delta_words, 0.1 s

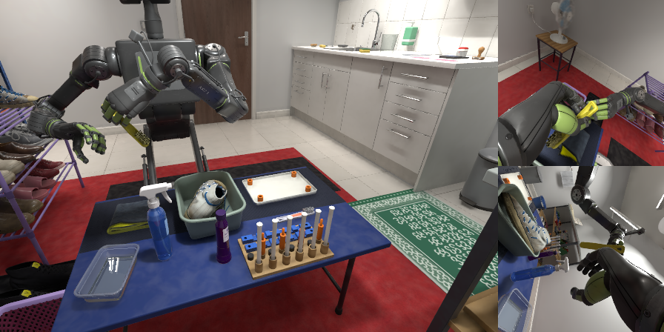R -474 327 694, 51 57 -65, 85 -47 25, 37, tips 15 21 124, 21 73 125, 4 73 125, -12 74 122, -27 75 109. L -372 194 690, -63 60 49, 48 -19 86, 17, tips 17 -30 125, 21 -63 127, 4 -61 126, -12 -56 121, -27 -55 109. Base. Camera 631, 0 47 88, 100 0 0

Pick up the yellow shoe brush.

R right 10 up 13 away 16 tipnear 7 ccw 8t500500500m500500500r500500500 L right 2 down 1 near 8 tipaway 9 ccw 2 tipleft 10 close 15t502476492i500516495m500508496r500500500l500500500 B500500500
